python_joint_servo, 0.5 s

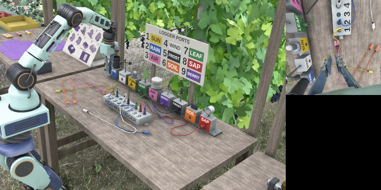R joints 2 42 22 77 -15 64 101, 602 128 147, 0 2 -100, -98 -19 0, 16. Torso joints 367. Base. Camera -453 -1362 922, 60 66 -45, 76 -65 5
arm.servo_j([0.031, 0.734, 0.389, 1.337, -0.259, 1.121, 1.762])
arm.gripper.move(0.016)
torso.move(0.367)
base.move(0.000, 0.000, 0.000)

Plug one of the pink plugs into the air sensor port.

arm.servo_j([-0.064, 0.778, 0.339, 1.434, -0.181, 0.927, 2.083])
